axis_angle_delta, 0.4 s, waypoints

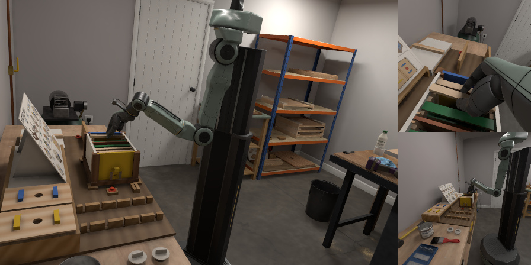R 376 -396 187, 37 -20 -91, -53 -84 -3, 4, tips 21 40 148, 22 71 150, 8 54 76, -14 52 67. Base. Camera 1266 690 679, -81 -51 -29, -57 81 15

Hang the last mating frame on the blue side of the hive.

position: 0.0 0.0 -1.5; rotation: -0.62 -0.71 -0.33 0.1; gripper: 0.0; thumb: 0.3 1.7 -0.6; index: 0.2 -1.7 -0.6; middle: 0.0 -0.1 0.1; ring: 0.0 0.0 0.0
base: 0.0 0.0 0.0
